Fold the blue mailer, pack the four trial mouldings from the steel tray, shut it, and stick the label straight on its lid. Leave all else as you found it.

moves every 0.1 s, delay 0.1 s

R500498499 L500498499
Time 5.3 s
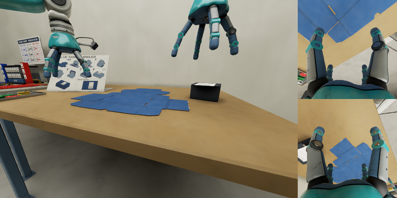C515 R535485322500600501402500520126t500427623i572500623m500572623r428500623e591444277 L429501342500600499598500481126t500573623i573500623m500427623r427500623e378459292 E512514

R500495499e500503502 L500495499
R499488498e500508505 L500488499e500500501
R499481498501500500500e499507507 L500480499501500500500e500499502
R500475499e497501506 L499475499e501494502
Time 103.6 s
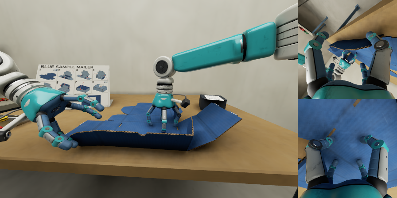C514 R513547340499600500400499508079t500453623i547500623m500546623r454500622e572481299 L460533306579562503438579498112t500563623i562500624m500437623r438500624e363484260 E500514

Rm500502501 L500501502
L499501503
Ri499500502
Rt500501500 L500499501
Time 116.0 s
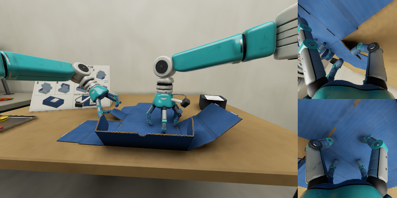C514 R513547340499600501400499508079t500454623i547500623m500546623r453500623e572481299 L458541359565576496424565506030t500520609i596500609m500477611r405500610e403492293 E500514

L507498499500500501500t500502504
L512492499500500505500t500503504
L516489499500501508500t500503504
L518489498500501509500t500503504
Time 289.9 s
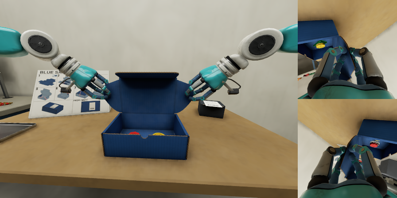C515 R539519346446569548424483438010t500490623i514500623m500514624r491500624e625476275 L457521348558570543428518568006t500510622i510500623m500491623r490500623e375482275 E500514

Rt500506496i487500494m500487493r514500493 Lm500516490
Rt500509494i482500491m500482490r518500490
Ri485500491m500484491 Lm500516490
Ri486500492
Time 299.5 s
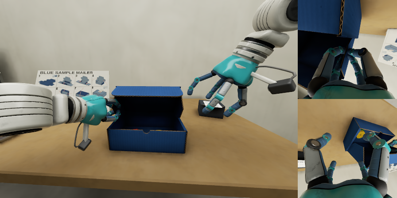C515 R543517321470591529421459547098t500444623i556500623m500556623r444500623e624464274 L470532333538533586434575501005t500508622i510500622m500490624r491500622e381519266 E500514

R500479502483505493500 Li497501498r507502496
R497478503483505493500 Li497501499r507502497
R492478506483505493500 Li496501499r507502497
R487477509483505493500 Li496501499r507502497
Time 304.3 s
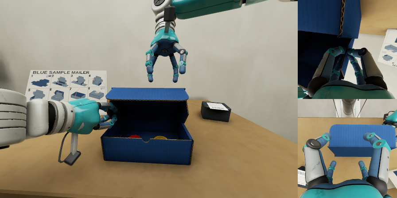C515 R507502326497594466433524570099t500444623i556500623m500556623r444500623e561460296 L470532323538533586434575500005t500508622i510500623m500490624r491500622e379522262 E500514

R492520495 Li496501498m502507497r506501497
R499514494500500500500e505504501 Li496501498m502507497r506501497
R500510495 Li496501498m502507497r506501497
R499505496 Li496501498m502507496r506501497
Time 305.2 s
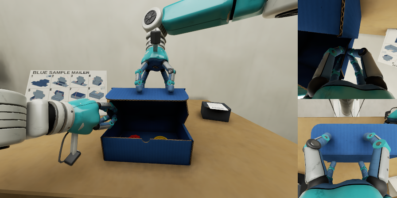C515 R504512324498594465433525570099t500444623i556500623m500556623r444500623e561464297 L470533323538533586434575500005t500508622i510500623m500490624r491500622e379522262 E500514

Lt500501500i501500500m500500499r499500500
Lt500502500i502500500m500498500r498500500
Lt500503500i503500500m500497500r497500500
Lt500504500i504500500m500496500r496500500
Lt500510500i509500500m500490499r491500500
Lt500512501i510500500m500489499r489500500
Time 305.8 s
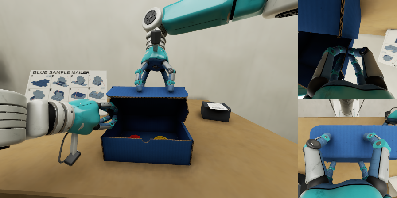C515 R504512324498594465433525570099t500444623i556500623m500556623r444500623e561464297 L470533323538534586434575500015t500514622i515500623m500485624r487500622e379522261 E500514

Lm500491500r490500501
Ri501500500 Lt500505501m500495500
hold
hold
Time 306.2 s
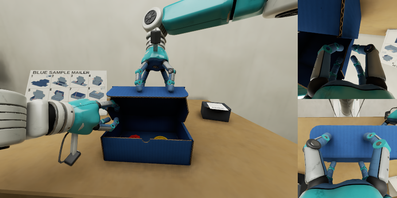C515 R504512324498594465433525570099t500444623i557500623m500556623r444500623e561464297 L470533323538533586434575500033t500523623i523500623m500477623r477500623e379522261 E500514

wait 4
Ri499500500
L500498498500501500500
L499498494498503500500
L498498488496508501500
L496498482494514501500
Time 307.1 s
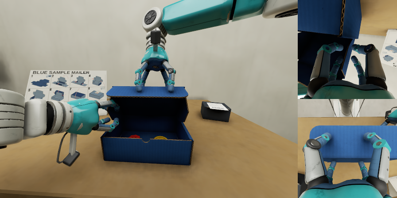C515 R504512324498594465433525570099t500444623i556500623m500556623r444500623e561464297 L469532320543536583434575502033t500523623i523500623m500476623r477500623e376519261 E500514

L494499479492517502500
L493499480490517503500
L489497486490516506500
L483494493490515508500
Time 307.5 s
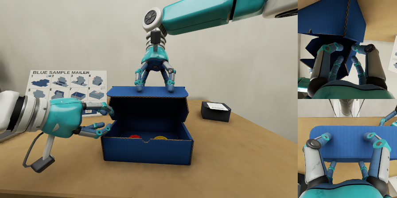C515 R504512324498594465433525570099t500444623i556500623m500556623r444500623e561464297 L467533313558547567432573508033t500523623i523500623m500476623r477500623e366501259 E500514

L485493498493510507500
L492495499
L498498499499501501500
hold
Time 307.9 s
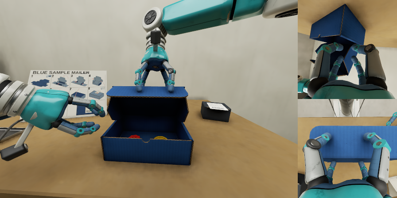C515 R504512324498594465433525570099t500444623i556500623m500556623r444500623e561464297 L462531312561556556428568510033t500523623i523500623m500476623r477500623e363489258 E500514

hold
L499499500499501501500t500501500i502500500m500499500r499500500
L490496503497505506500t500510500i510500500m500491500r490500500
L479493509495510511500t500518500i518500500m500482500r482500500
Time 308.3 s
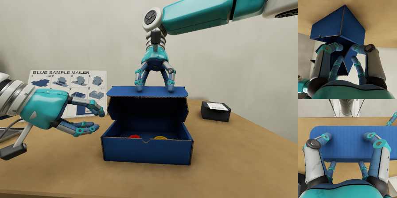C515 R504512324498594465433525570099t500444623i556500623m500556623r444500623e561464297 L462531312561558554427567510034t500524623i523500623m500476623r476500623e362485259 E500514

L473491522495512514500t500524500i525500500m500475500r475500500
L472492535497512514500t500525500i526500500m500474500r474500500
L474493543499512513500t500517500
L477495546500512512500
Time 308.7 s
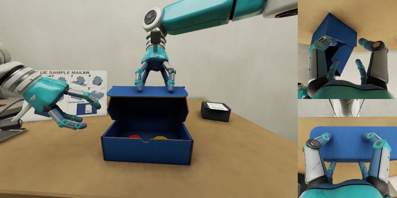C515 R504512324498594465433525570099t500444623i556500623m500556623r444500623e561464297 L448528326555573540417551522092t500553623i552500623m500448624r448500624e365468262 E500514

L485497544501513512500
L495498540501513513500
L509500533501513514500
L520502527501514514500
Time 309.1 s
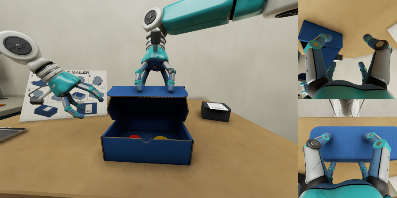C515 R504512324498594465433525570099t500444623i556500623m500556623r444500623e561464297 L446528344548582531415535538099t500556623i556500623m500444623r444500623e374470274 E500514

L525504524502514514500
L525504524502513514500
L525504524502513514500
L525503524502513514500e546497526
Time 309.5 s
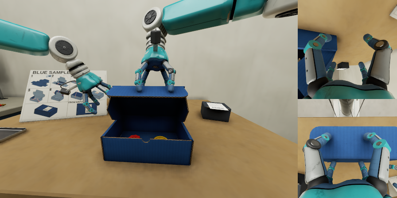C515 R504512324498594465433525570099t500444623i556500623m500556623r444500623e561464297 L455531353537590524418519554099t500556623i556500623m500444623r444500623e391471287 E500514

L525504524502513514500
Ri501500500 L527504523502513514500
Ri501500500 L534509516501511512500
Ri501500500 L542513508501507509500
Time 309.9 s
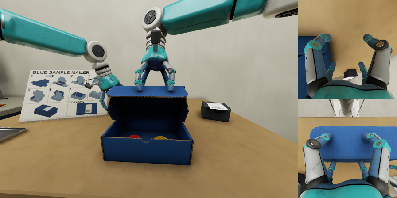C515 R504512324498594465433525570099t500444623i556500623m500556623r444500623e561464297 L466533363523595520429502570099t500556623i556500623m500444623r444500623e414472296 E500514

Ri499500500 L547518499501504504500
L547519493501501501500
L537516491
L526510494
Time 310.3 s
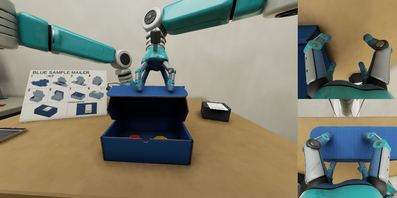C515 R504512323498594465433525570099t500444623i556500623m500556623r444500623e561464297 L487542362518596519432498573099t500556623i556500623m500444623r444500623e431478298 E500514

L512504497
L504500498
hold
hold
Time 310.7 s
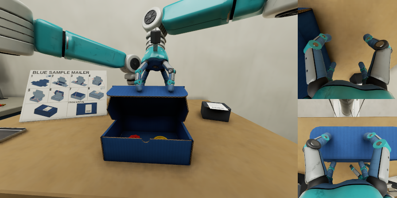C515 R504512324498594465433525570099t500444623i556500623m500556623r444500623e561464297 L490544362518596520432498573099t500556623i556500623m500444623r444500623e433479298 E500514

Ri501500500
Ri500500501
Ri500500501 L499499498e499496500
Ri499500500 L499499495
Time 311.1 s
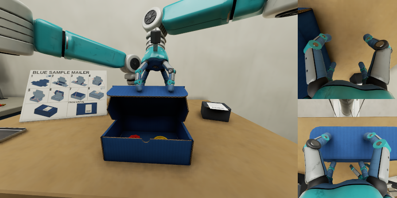C515 R504512324498594465433525570099t500444623i557500623m500556623r444500623e561464297 L490544362518596520432498573099t500556623i556500623m500444623r444500623e433478298 E500514

R500499498503500500500 L500499494
R500501497507500500500 L499500493
R500503496510500499500 L499499494
R499503496511500499500
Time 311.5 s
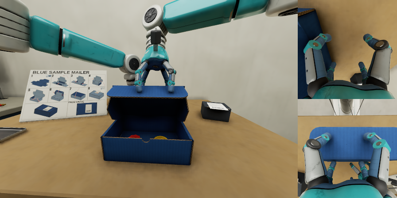C515 R504512323498596471433520572099t500444623i556500623m500556623r444500623e565462297 L490544360518596520432498573099t500556623i556500623m500444623r444500623e431477298 E500514

R499506494513500499500
R499512490516500499500
R499517488518500499500
R499519488518500499500
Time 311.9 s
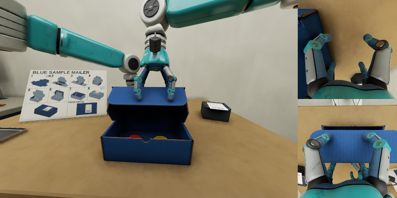C515 R503518320500600496434503575099t500444623i556500623m500556623r444500623e571459296 L489544359518596520432498573099t500556623i556500623m500444623r444500623e431477298 E500514

R500518490516500499500e507493498 L500499499
R500518493514500499500
R500517497511500500500
R500515500507500500500
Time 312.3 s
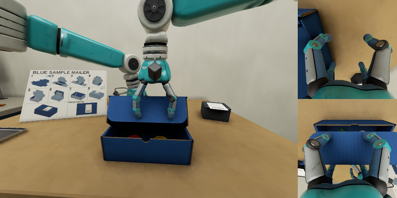C515 R503526318501598517433487574100t500443623i556500623m500557623r443500623e572457296 L489544359518596520432498573099t500556623i556500623m500444623r444500623e431477298 E500514

R501513501504500500500
R500512500503500499500t500501500m500499500 Li501500500
R500511500r501500500
R500510499
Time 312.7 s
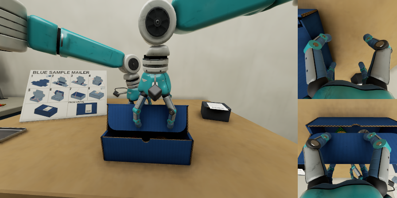C515 R503530319501597523433484573101t500443623i556500623m500558623r442500623e572459296 L489544359518596520432498573099t500556623i556500623m500444623r444500623e431477298 E500514

R501510497498500500500
R501509497497500500500t500502499m500497500r503500500 Li502500500
R501507498496500500500m500496500
Rt500502500m500496501r504500501
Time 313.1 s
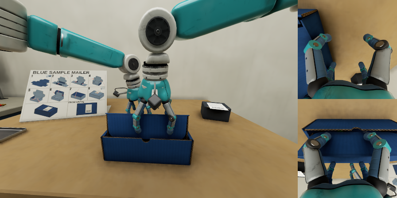C515 R503533318501598521433485573102t500443622i557500623m500558622r442500622e572461297 L489544359518596520432498573099t500556623i556500623m500444623r444500623e431477298 E500514

Rm500495501
Rr505500501
Rr505500501
R501500496m500494501
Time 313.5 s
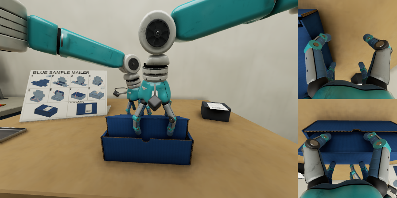C515 R503533317501598520433485573101t500443623i557500623m500558623r442500622e572461297 L489544359518596520432498573099t500556623i556500623m500444623r444500623e431477298 E500514

R500498488497500500500r506500501
R500497485493500500500 Li501500500
R500498489487500500500m500493501r507500501 Li499500500
R500501495484500501500t500502500i498500500
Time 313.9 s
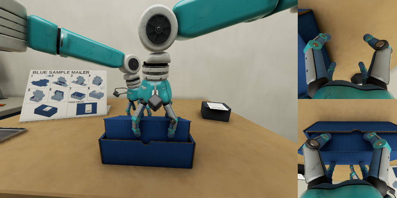C515 R503533313500599515433489574101t500443623i557500623m500558623r442500623e572462297 L489544359518596520432498573099t500556623i557500623m500444623r444500623e431477298 E500514

R500505497483500501500
R500507497486500500500m500493501r507500501
R500508497490500500500t500503501
R500508498494500500500
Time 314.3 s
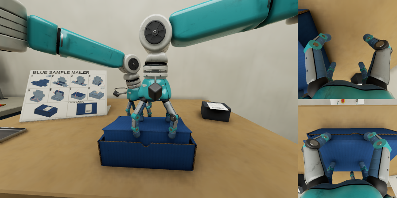C515 R503535312499600494433504574098t500445623i556500623m500556623r445500623e572467298 L489544359518596520432498573099t500556623i556500623m500444623r444500623e431477298 E500514

R500507498t500501500i499500500r505500501e498504500
R500506498498500500500t500498500i501500500m500496501
R500505498m500497501r502500501
Rm500498501
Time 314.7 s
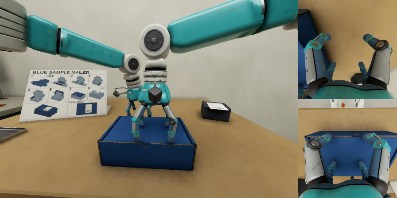C515 R503537312499600493434505575095t500444623i556500623m500553624r447500624e572468298 L489544359518596520432498573099t500556623i556500623m500444623r444500623e431477298 E500514

Rm500499501r501500501
Rr500500501
Rm500501500r499500500
hold
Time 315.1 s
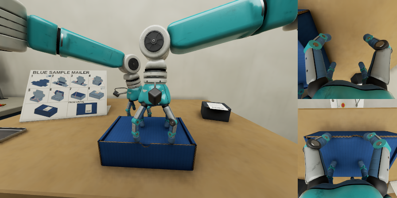C515 R503537312499600493434505575096t500444623i556500623m500553624r447500624e572468298 L489544359518596520432498573099t500556623i556500623m500444623r444500623e431477298 E500514

R500500499t500510500i491500500m500494499r506500499 L500497501t500492500i491500500m500508500r508500500
R500494499t500513500i488500500m500490499r510500499 L498493505t500488500i488500500m500511500r512500500
R503483497i488500500r510500499 L492481506i488500500m500511500
R507468495t500507500i488500500m500488500r512500500 L485465504t500493500i488500500m500511500r512500500
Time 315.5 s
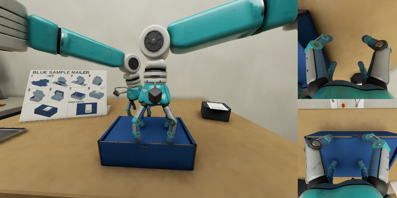C515 R503536311499600492433506574080t500454624i548500623m500547623r453500623e572467297 L489542361518596519432498573083t500548623i548500623m500451623r452500623e430476298 E500514

R510470498499496498500t500504500i488500500m500488500r512500500 L479455498500500501500i488500500m500512500r512500500
R512485505498490495500t500503500i488500500m500488500r512500500 L478454489498500502500t500497500i488500500m500512500r512500500
R513498511498485492500t500509500i488500500m500488500r512500500 L479463478495500505500t500493500i488500500m500512500r512500500e478472494
R513501513498483491500t500512500i488500500m500488500r512500500 L482474465492501508500t500488500i495500500m500505500r506500500e482474494
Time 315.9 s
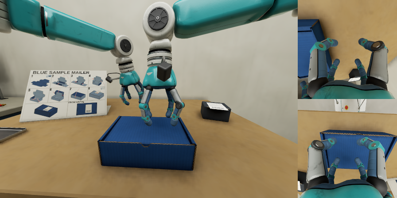C515 R508527312505599490427510567062t500459624i535500623m500534623r466500623e573463297 L480525359516597518432498573065t500542623i535500623m500464623r465500623e421464297 E500514

R513500512498483491500t500513500i490500500m500495500r505500500 L484482455489501510500t500488500i495500500m500506500r506500500e486477494
R512500512498483491500t500512500i495500500m500495500r505500500 L485485452488501511500t500496499i493500498m500507498r507500498
R512501512499483491500t500506500i496500500m500496500r504500500 L489490462490501509500t500487495i477500491m500524491r523500491
R513501512499483491500t500503499i495500499m500495499r505500499 L495495481t500496499i496500499m500505499r505500499
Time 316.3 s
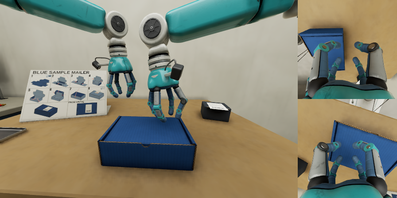C515 R514528319523597491413524544037t500475624i525500623m500526623r474500623e569463297 L473517339501600502433500575041t500530622i524500621m500476621r476500621e415456294 E500514

R513501512498483492500t500509496i485500495m500485495r515500495 Lt500487496i487500495m500513495r513500495
R514501511498483492500t500502500i499500500m500499500r501500500e492498500 Lt500503502i511500504m500489504r489500504
R514501511499483491500i503500501 L500499499500500501500t500504502r490500503
R514501511499483491500 Li511500504
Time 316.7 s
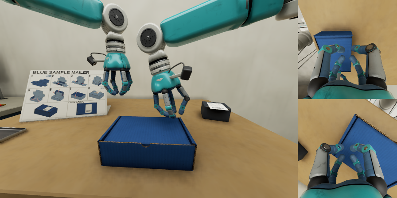C515 R521529324537593496409537520028t500478623i519500622m500520622r480500622e565463297 L472517337500600500433500575035t500525622i523500621m500477622r478500622e415456294 E500514

R514501510498483491500 L500499499500500500500
R515501510498483491500t500499500
R515501510499483491500
R516501509499483492500
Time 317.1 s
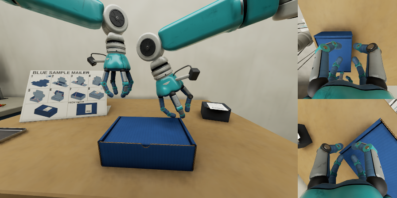C515 R527530329549587505413549496032t500477623i523500623m500523623r477500623e564464297 L472518337500600500434500575043t500528623i528500623m500472623r472500623e415456294 E500514

R516500509498483492500
R516501509498483491500
R516501508498483491500
R517501508498483491500e505495499
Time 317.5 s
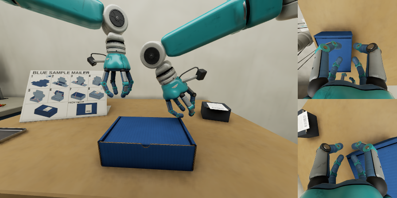C515 R534531333556582514422558476033t500477623i523500623m500523623r477500623e566463297 L472518337500600500433500575043t500528623i528500623m500472623r472500623e415456294 E500514

R517501508499483492500e505493499
R517501508499483492500
R518500507498483491500
R518501507498484491500
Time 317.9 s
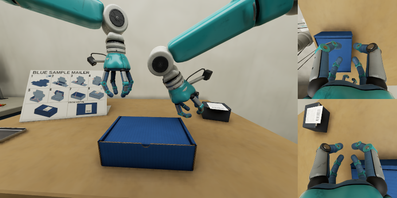C515 R541532338561574527439566456033t500477623i523500623m500523623r477500623e569460297 L472517337500600500433500575043t500528623i528500623m500472623r472500623e415456294 E500514

R518501507498484492500
R518501506498483492500
R519501506498483492500
R520501505498483491500
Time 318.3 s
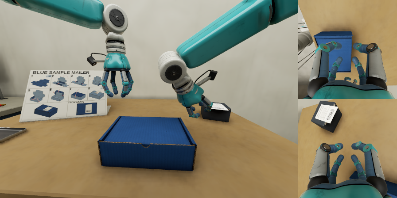C515 R549533341561568541461571442033t500477623i523500623m500523623r477500623e574459296 L472517337500600500433500575043t500528623i528500623m500472623r472500623e415456294 E500514

R520501505499483491500
R519501505499483492500
R519501505498483492500
R520500505498483491500
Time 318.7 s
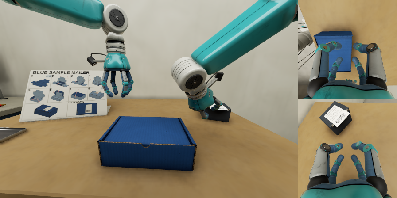C515 R558534345557560556489573432033t500477623i523500623m500523623r477500623e581456295 L472517337500600500433500575043t500528623i528500623m500472623r472500623e415456294 E500514

R521500504498483491500
R521501503498483492500
R521502503498483492500e515493494
R521501504498483491500e518494493
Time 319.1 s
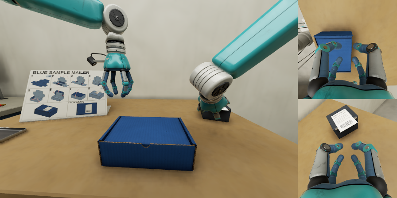C515 R566534347550556566513571431033t500477623i523500623m500523623r477500623e588453292 L472517337500600500433500575043t500528623i528500623m500472623r472500623e415456294 E500514

R521501504498483491500e527503492
R522503504498484492500e535510490
R523505506498484492500e538515488
R523508510499483492500e536517487
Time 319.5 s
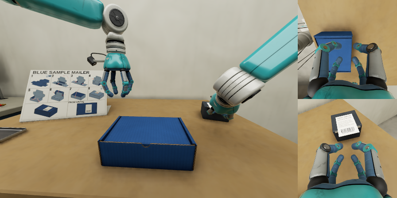C515 R575536349539552576539565435033t500477623i523500623m500523623r477500623e602456288 L472517337500600500433500575043t500528623i528500623m500472623r472500623e415456294 E500514

R520511513499487494500
R514513514500493497500
R506510511
R502505505500500500500
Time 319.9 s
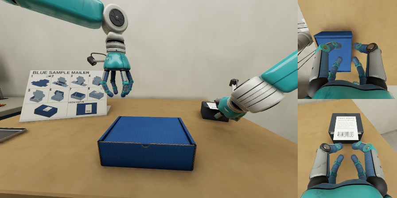C515 R582541355531550581553561442033t500477623i523500623m500523623r477500623e607461286 L472517337500600500433500575043t500528623i528500623m500472623r472500623e415456294 E500514

hold
L500498499
hold
hold
R502497509
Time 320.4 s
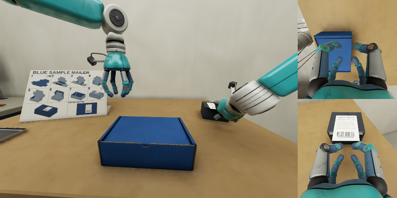C515 R582542356531550581553561441033t500477623i523500623m500523623r477500623e607462287 L472517337500600500433500575043t500528623i528500623m500472623r472500623e415456294 E500514

R504495518
R505496520
R505498517
R505499512
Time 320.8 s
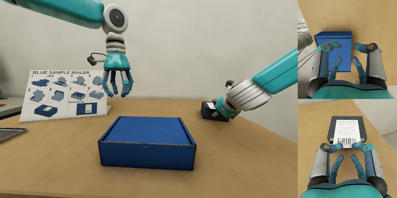C515 R584541363531550581553561441033t500477623i523500623m500523623r477500623e606462287 L472517337500600500433500575043t500528623i528500623m500472623r472500623e415456294 E500514

R504499508
R502499504
hold
hold
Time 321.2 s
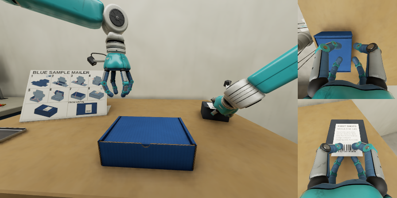C515 R585541367531550581553561441033t500477623i523500623m500523623r477500623e605463288 L472517337500600500433500575043t500528623i528500623m500472623r472500623e415456294 E500514

hold
R499498498t500505500i495500500m500495500r505500500
hold
Rt500505500i495500500m500495500r505500500
Rt500505500i495500500m500495500r505500500
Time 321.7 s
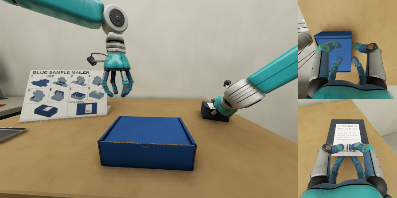C515 R585541366531550581553561441023t500482623i519500623m500518623r482500623e605463288 L472517337500600500433500575043t500528623i528500623m500472623r472500623e415456294 E500514

Rt500505500i495500500m500495500r505500500
Rt500505500i495500500m500495500r505500500
Rt500505500i495500500m500494500r505500500
Rt500505500i494500500m500494500r505500500
